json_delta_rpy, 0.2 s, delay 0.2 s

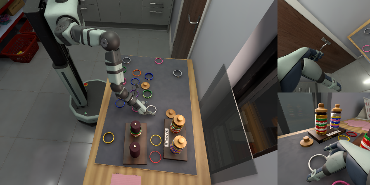R 470 -579 36, 72 16 -68, 23 -97 1, 54, tips 13 -8 104, 12 83 106, 5 36 62, -8 34 55. L 499 9 432, 0 0 -100, -100 0 0, 81, tips 13 10 103, 18 -89 104, 3 -89 105, -11 -90 102. Base. Camera 312 -1023 893, 11 55 -83, 98 -18 1

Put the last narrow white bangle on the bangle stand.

{"right": {"grip": 0.32, "thumb": {"thumb_x": -0.8, "thumb_y": 4.8, "thumb_z": -0.5}, "index": {"index_x": 0.0, "index_y": -1.6, "index_z": -0.1}}}
